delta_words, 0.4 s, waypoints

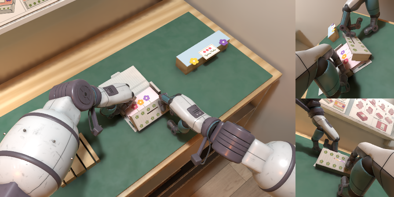R 43 744 406, -43 85 31, -41 -49 77, 16, tips 24 32 134, 26 84 135, 9 54 93. L -110 757 440, -5 99 14, -77 5 -63, 0, tips 24 -43 132, 27 -68 135, 9 -55 79. Base. Camera 1579, -2 84 54, 100 2 0

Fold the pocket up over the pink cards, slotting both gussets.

R left 4 down 2 away 5 tipaway 1 cw 1 close 1t500500500i500500500m500500500 L down 6 tipaway 0 open 1t501487493i502510496m500500500 B500500500
